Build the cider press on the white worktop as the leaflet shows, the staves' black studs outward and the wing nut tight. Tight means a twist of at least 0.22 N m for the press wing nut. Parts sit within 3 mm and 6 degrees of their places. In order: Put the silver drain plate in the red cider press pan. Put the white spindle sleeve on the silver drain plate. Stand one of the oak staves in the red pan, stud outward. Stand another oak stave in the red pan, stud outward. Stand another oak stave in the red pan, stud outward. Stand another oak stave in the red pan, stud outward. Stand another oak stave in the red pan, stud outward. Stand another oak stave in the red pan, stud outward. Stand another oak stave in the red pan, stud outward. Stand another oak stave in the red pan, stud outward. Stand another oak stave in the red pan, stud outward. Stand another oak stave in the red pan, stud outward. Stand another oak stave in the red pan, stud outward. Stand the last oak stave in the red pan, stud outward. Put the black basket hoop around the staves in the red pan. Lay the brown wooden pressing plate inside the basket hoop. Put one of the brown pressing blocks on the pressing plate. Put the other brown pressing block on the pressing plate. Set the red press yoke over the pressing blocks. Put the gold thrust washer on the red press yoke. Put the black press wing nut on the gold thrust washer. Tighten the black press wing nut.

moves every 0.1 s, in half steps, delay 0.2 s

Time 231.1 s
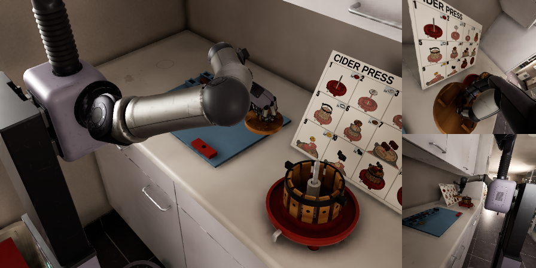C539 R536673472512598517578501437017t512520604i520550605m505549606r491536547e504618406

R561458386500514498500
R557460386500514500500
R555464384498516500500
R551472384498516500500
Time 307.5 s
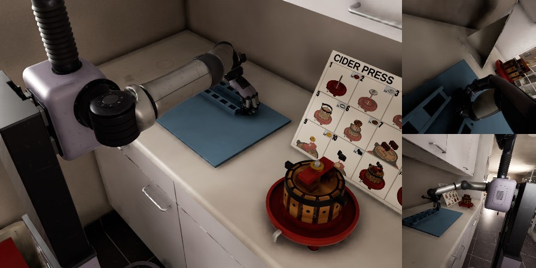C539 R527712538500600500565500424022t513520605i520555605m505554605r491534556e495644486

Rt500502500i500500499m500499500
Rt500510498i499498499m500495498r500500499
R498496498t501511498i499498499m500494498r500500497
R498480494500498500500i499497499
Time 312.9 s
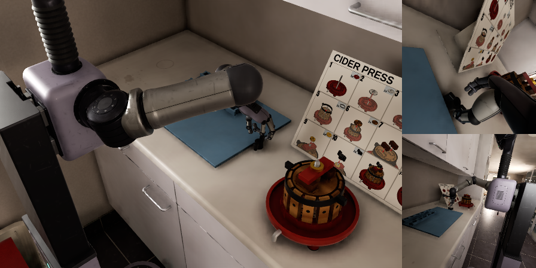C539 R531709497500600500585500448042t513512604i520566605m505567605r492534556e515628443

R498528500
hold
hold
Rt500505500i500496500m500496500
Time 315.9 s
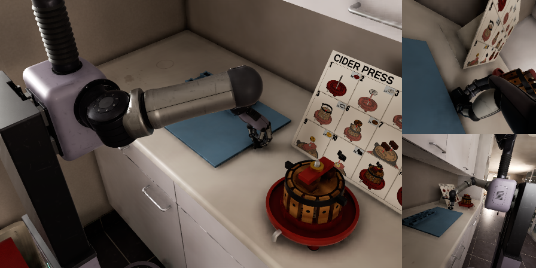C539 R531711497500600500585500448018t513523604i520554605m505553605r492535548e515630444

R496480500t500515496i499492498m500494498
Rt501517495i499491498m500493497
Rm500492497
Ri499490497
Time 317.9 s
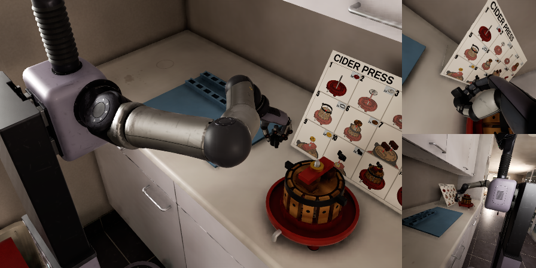C539 R541689471500600501598499520018t512523604i520554605m505553605r492536547e502632394

R520460444500454500500
R520460444498452500500
R520460446498452498500
R520458446500452498500
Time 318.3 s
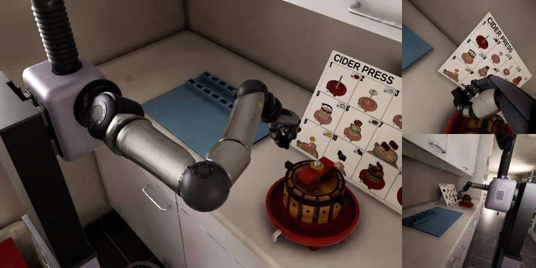C539 R544683462500600501590500544018t512523604i520554605m505553605r492536547e492646383

R518460446500452500500
R520458444500452500500
R520458444500452500500
R520458444500454500500t503517495
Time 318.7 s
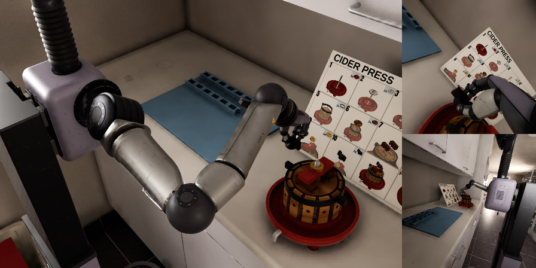C539 R548676452500600501573499568018t512523604i520554605m505553605r492536547e486653380

R518460446498454500500
R518460446498452498500
R520460446500452498500
R520462446500452500500
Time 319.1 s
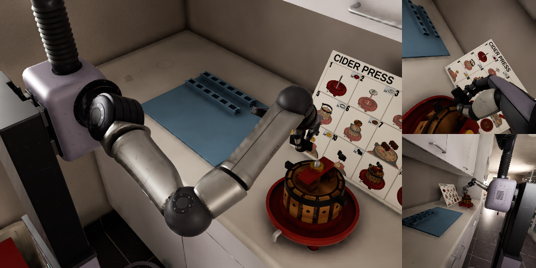C539 R551669442499600501551499586018t514523604i520554605m505552605r492536547e486652380

R520470448500456500500
R518478452498458500500
R514492460498466500500
R510500470500472500500
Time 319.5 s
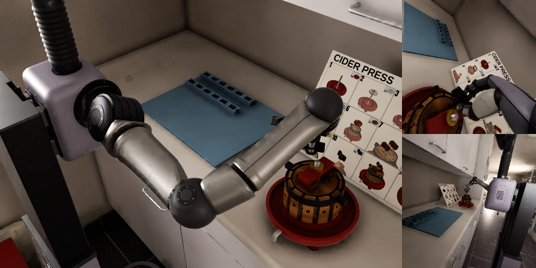C539 R555664432499600501526499597018t514523604i520554605m505552605r492536547e490648381

R504504482t501518494i498490497m500493497
hold
hold
hold
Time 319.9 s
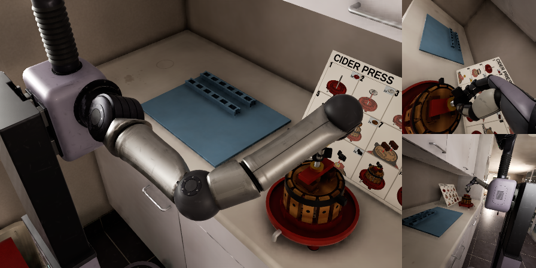C539 R557664428499600502513499599018t514523604i520554605m505552605r492536547e491646382

hold
hold
R498498504
R498500504
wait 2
Rt500517494
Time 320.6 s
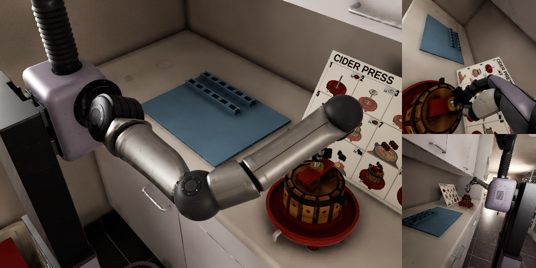C539 R557664428499600501514499599017t514523604i520554605m505552605r492536547e491646382

hold
hold
R500500502500498506500
R502502502502500514500
R502502504502500518500
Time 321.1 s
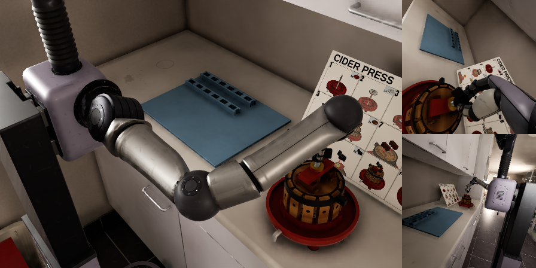C539 R557665428499600501514499599018t513523604i520554605m505552605r492536547e491645382

R502502504502500518500
R502504502502500512500
R500506502
R498506502
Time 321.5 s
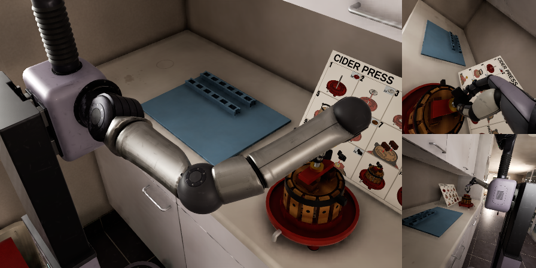C539 R557665429488599503513499599018t513523604i520554605m505552605r492536547e494641384

R498504502
R498504500
R498502502
hold
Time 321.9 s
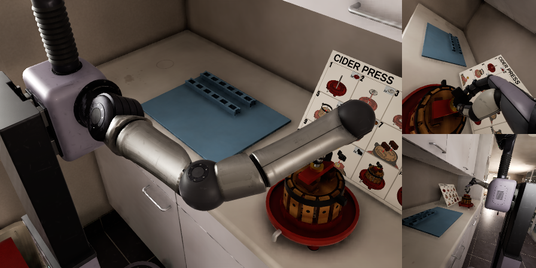C539 R557667429487599503513499599018t512523604i520554605m505552605r492536547e494642384

hold
R498500500498544500500t501515496i498491497m500495498
R498500500498586500500t501514496i498492497
R496500498500620500500t502513497m500496499
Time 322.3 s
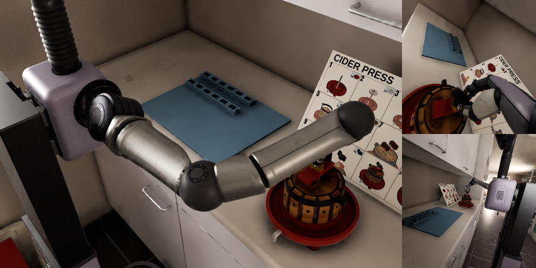C539 R557667429487599503514499599018t512523604i520554605m505552605r492536547e493643384

R496500498502628500500i499493498
R496500498502630500500t503512497
R496500500500628500500i499493498e466532486
R496500500500628498500
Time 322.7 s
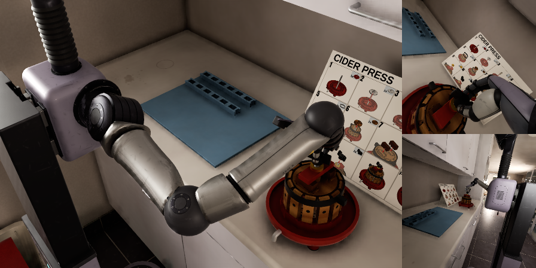C539 R557667428491599510574500567018t511523604i519554605m505553605r492536547e483656378

R496500502500622498500t502508498i499495498m500497499
R496500502502586498500t500503500i500498500m500499500
Rt500499500i500501500m500501500
Rt500498500i500502500m500502500
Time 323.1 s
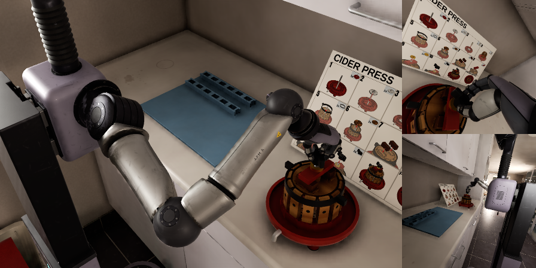C539 R557667428501599513600499497019t512523604i519554605m505553605r492536547e482656377

Rt500497500i500503500m500503500
Rt500496500i500504500m500504500
Rt501489500i500512500m500513500r500499504
Rt501487500i500515500m500516500r500498505
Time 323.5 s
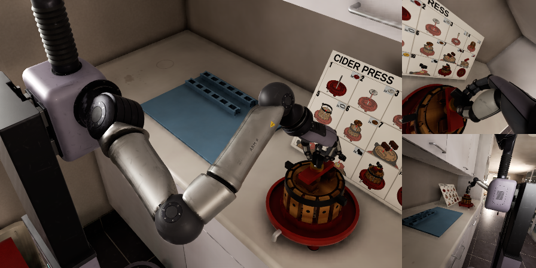C539 R557667428503599514599499487024t511520604i520557605m505556605r492536547e482656377

Rt501489500r500498506
Rr500499505
hold
Rr500500502
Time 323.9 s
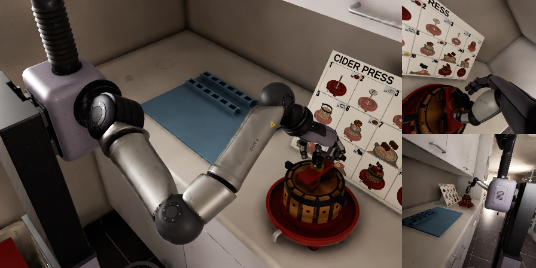C539 R557667428503599513599499487051t512508604i520571605m505571605r492534552e482656377

R502498506496500500500r500500501
R518496520484498504500r500500501
R536494536472494506500
R548494538476492504500
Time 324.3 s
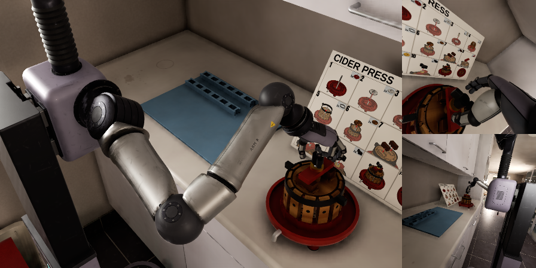C539 R557667428503599512599499487054t512506604i520572605m505572605r492534555e484654378

R550496530486490502500
R546498508496490500500
R542500490500490500500
R534500474500490498500t501503500
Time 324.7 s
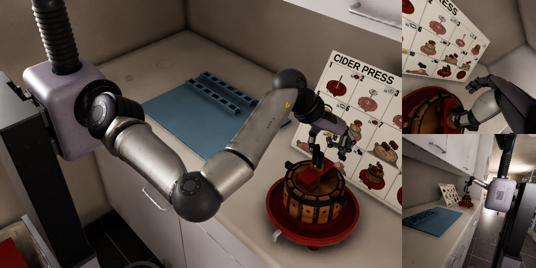C539 R565667434500600500600500492056t512504604i520572605m505572605r492534555e492644383

R524500466500490498500t500504500
R506500458500490498500t499505500
R488500458500490500500t498505500
R470500466500490500500
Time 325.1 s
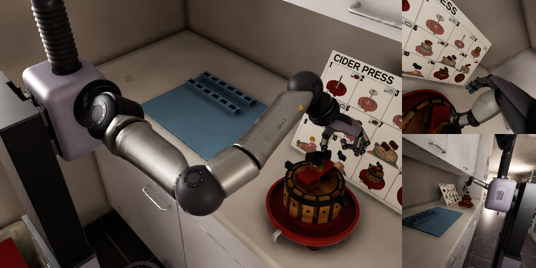C539 R571667429500600500600500498056t515504604i520572605m505572605r492534555e491645382

R458500480500490500500t496501500
R452498498500490500500
R452500514500490500500t497497500
R460498532500490500500t498495500
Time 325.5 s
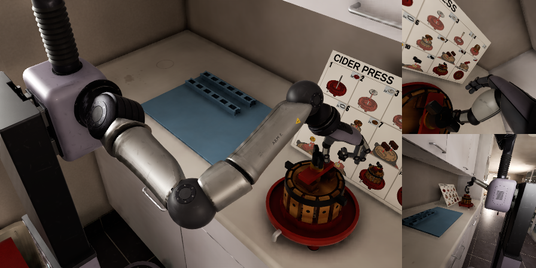C539 R566667424500600500600500504049t513511604i520572605m505572605r492534555e486651379

R472500544500490500500
R490500550500490500500t501494500
R506500550500490500500t503495500
R524500544500490500500
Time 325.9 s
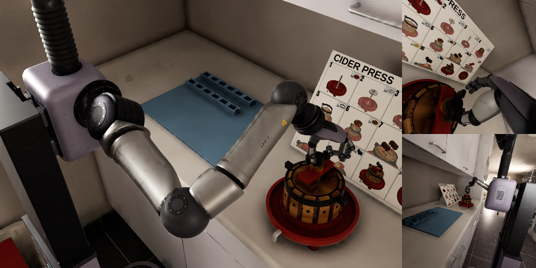C539 R560667428500600500599500510052t509508604i520572605m505572605r492534555e485651379

R536500534500492500500t505499501
R544500516500492500500t506501501
R544500498500492500500t505504501
R538500480500490500500t504506501
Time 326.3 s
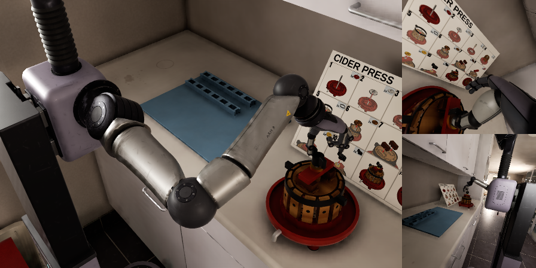C539 R564667435500600500599500516059t511501604i520572605m505572605r492534555e490646381

R526500466500490500500t502507500
R510500458500490500500t499508500
R496500458500490498500
R490500470t495504500
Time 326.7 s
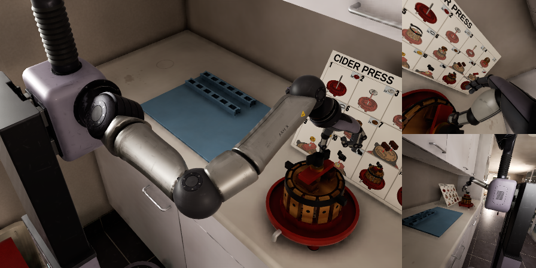C539 R570668432500600500598500522056t518504605i520572605m505572605r492534555e490646382

Rt494501500
Rt494499500
hold
Rt496497499
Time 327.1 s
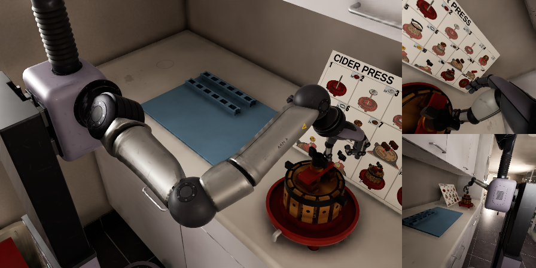C539 R569668427500600500597500525049t514510605i520572605m505572605r492534555e488648380

R496498500t497496499
R482498494500496500500t498495499
R466498490500494500500t499495500
R454498496500490500500t500495500
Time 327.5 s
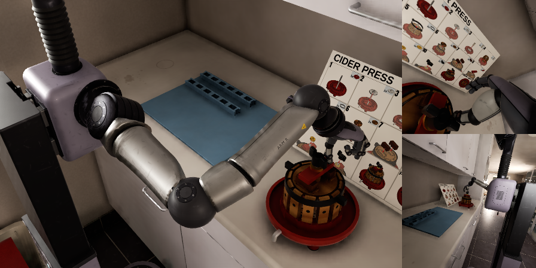C539 R569668427500600500597500525051t511509604i520572605m505572605r492534555e488649380

R450498508500490500500t500495500
R458498526500490500500t501495500
R468500540500490500500
R486500550500490502500t502497500
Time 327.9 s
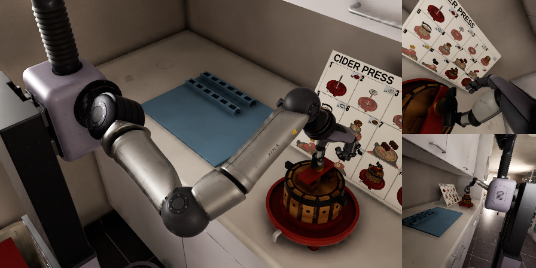C539 R562668426501600500595500531053t510506604i520572605m505572605r492534555e484653378

R500500552500490502500t503498500
R518500546500490500500t504499500
R532500536500492500500t505501500
R542500520500492500500t505503501
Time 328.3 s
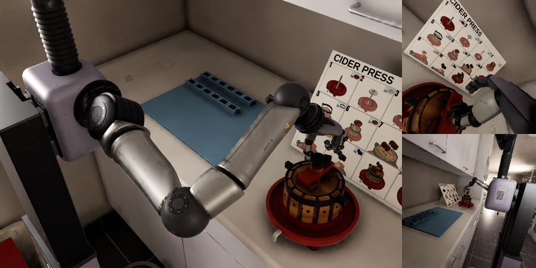C539 R560668434500600500593500537058t510502604i520572605m505572605r492534555e487650379

R544500504500492500500t503504501
R540500484500490498500t502506501
R530500470500490498500t500507500
R514500460500490500500t498507500
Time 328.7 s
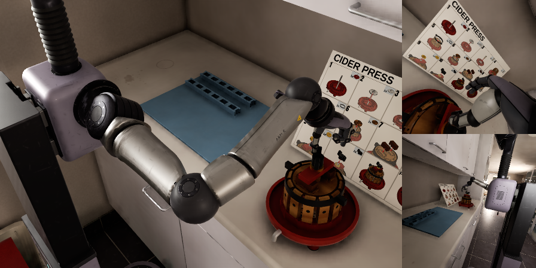C539 R567668437500600500591501542059t515501604i520572605m505572605r492534555e491645382

R498500456500490500500t496506500
R478500460500490500500t495503500
R464500470500490500500t494500500
R454500486500490500500
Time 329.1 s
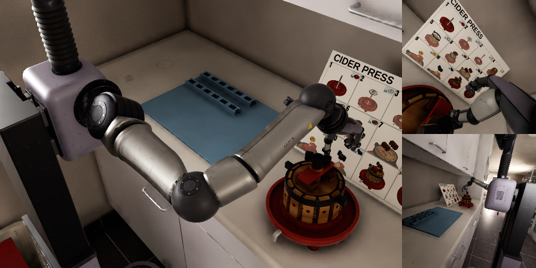C539 R569668431500600500588500547050t516510605i520572605m505572605r492534555e489648380

R450500504500490500500t496496500
R454500522500490500500t498495500
R462500536500490500500t500494500
R478500546500490500500t502494499
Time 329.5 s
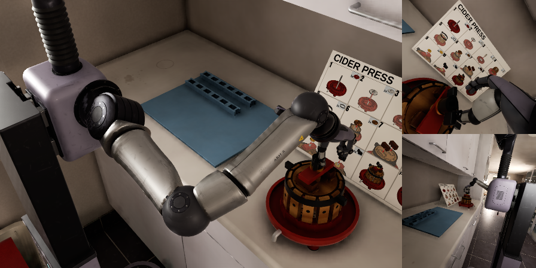C539 R562669428500600500585500552049t510511605i520572605m505572605r492534555e484653378

R494500552500490500500t504495499
R512498548500490500500t505497500
R528498540500490500500t506499500
R540500524500490500500t506502501
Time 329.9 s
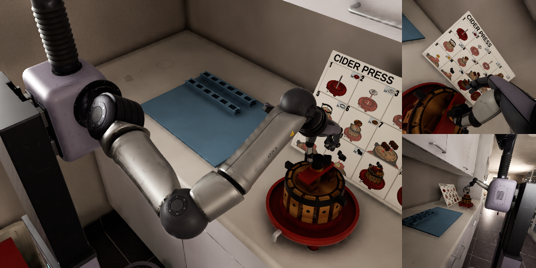C539 R559669435500600500582500558057t508503603i520572605m505572605r492534555e486651379

R544500510500492500500
R540500490500492500500t502505501
R534500474500490500500t500507500
R518500462500490498500t498507500
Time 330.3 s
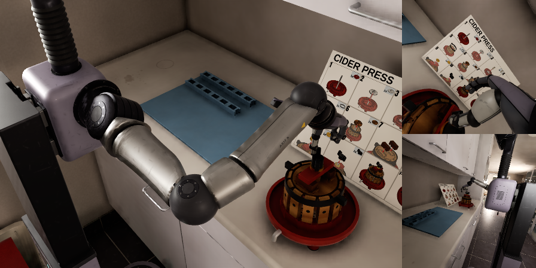C539 R565669439500600500578500562059t516501604i520572605m505572605r492534555e491645382

R502500456500490498500t495505500
R482500458500490500500t494502500
R468500466500490500500t494500500
R456500482500490500500t495498500
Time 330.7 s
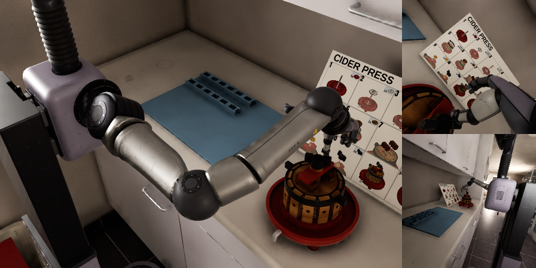C539 R568669433500600500575500567050t517510604i520572605m505572605r492534555e489647381

R450500498500490500500t497496500e476538490
R452500516500490500500t499495500
R458500528500490500500t501494500
R472500526t502494500
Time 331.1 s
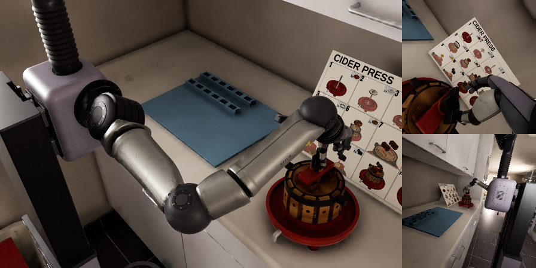C539 R561669429500600500570500571050t509510604i520572605m505572605r492534555e485653379

Rt504496500
Rt505498500
hold
Rt505501500
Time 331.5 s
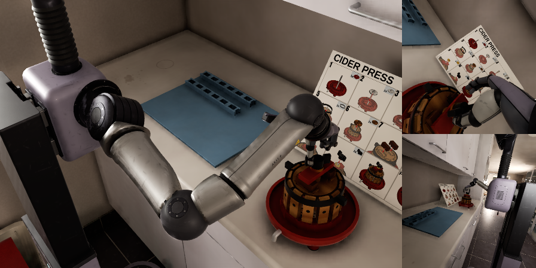C539 R557669433500600500568500574056t509504604i520572605m505572605r492534555e484654379

Rt504500500i500499500m500498500
R496498492500504500500t502504501m500499500
R492498478500510500500t501509501i500497500m500497500r500500499
R492498476500514500500t501513500i500495500m500496499r500500497
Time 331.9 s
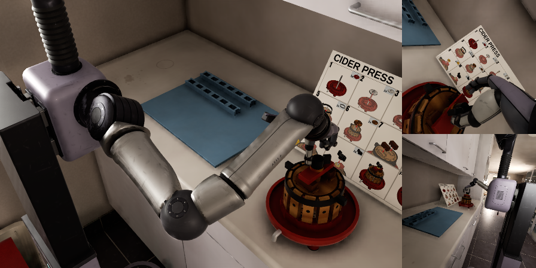C539 R557670433500600500568500574056t512503604i520572605m505572605r492534555e484654379

R496498484500518500500t501512499i500494500m500494499
R500500496500544500500t500499500i500499500m500499500r500500499
R502498502498580500500t499503500i500495500m500496501r500500502
R500498504498608500500i500495500m500496500
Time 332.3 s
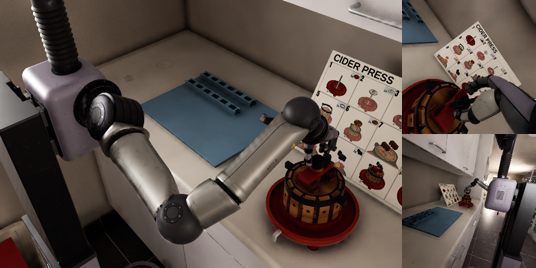C539 R556669429500600500574500567039t513515604i520567605m505567605r492534553e482656378

R500498504500616500500m500499500
R502498504502614498500t501504499i500499499m500497499
R504498502502608498500t502508499i500497500m499494499r500500498
R504498502500600498500t502510499m499493499
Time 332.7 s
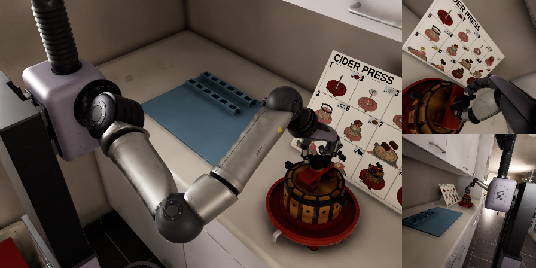C539 R556670429499600500599501511037t511515605i520562605m506567606r492534555e484652378

R502498500500592500500i500497500
R502498500500578500500t503511498i500497499m499492498r500500498
R500498500500564500500t505513498i500497499m499491498r500500498
R500498498500544500500m498491498r500500498
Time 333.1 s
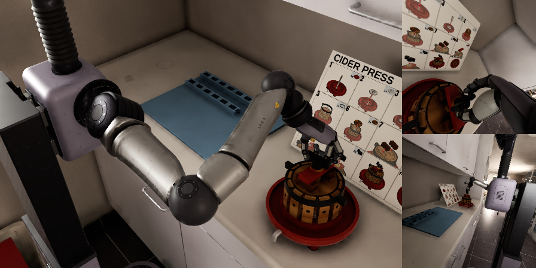C539 R557670430500600500589500454035t507516604i520560605m507567606r492534553e492644383

Rr500500498
R498498498500486500500t508511499r500500498
R496498500500446500500m498491498r500500498
R496498500500428500500t509507500i500503501m498494499r500500499
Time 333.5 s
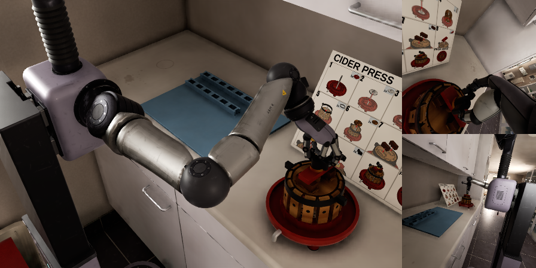C539 R557670430500600500576500435033t504517604i520557604m508566606r492534551e494641385

R496498500500430498500t506497501i500510501m499502500r500500503
R496496502500452498500t504486501i500516501m499510500r500499505
R498498504t502484500i500514500m499512500
Rr500500504
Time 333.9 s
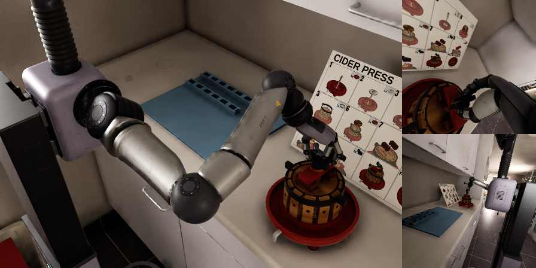C539 R557669429500600500596500472038t512516605i520566606m506566605r492534552e488648380

Rr500501502
Rt500498500
R498498502
R498482502
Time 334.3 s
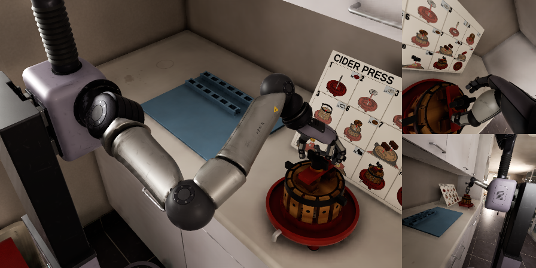C539 R557670429500600500597500475058t513504604i520574605m505575605r492534555e487649380

R498460502t500499500i500502500m500501500
R482444500t500497500i500503500m500503500
R460444494t500499500i500502500m500501500
R426452488t500495500i500505500m500505500
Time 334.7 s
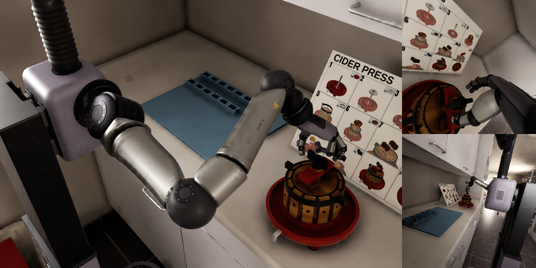C539 R556664429500600500597500475060t513503604i520576605m505576605r492534556e488648380

R398460481
R380470477
R374478477e450536478
R388486479498500502500e448514476
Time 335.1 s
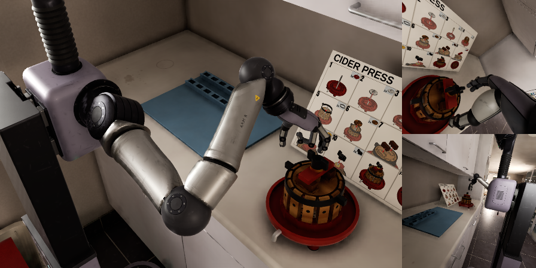C539 R541657426501600501597499475069t513498604i520580605m505580605r492534556e483653378

R412490483e450496474
R444492490e464490480
R472496496
hold
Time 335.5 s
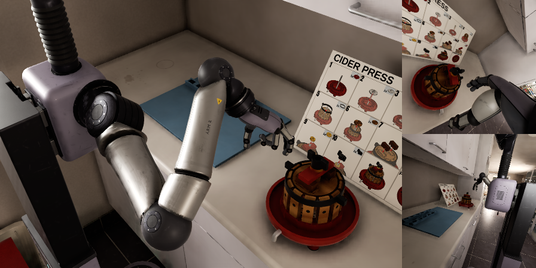C539 R524655423501600500597499475070t513498604i520580605m505580605r492534556e475655373

hold
hold
hold
hold
